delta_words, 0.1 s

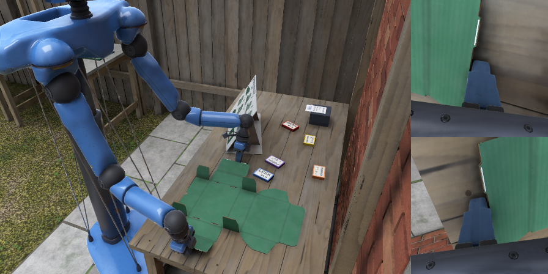R -109 1041 758, 10 97 22, 40 -24 89, 0. L 123 1040 1269, -16 97 -18, 39 23 89, 0. Base. Camera 1057, -2 57 82, 100 4 0

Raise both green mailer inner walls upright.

R right 4 up 10 away 10 tipaway 0 L left 9 up 9 near 5 tipnear 2 ccw 1 tipright 3 open 1 B500500500
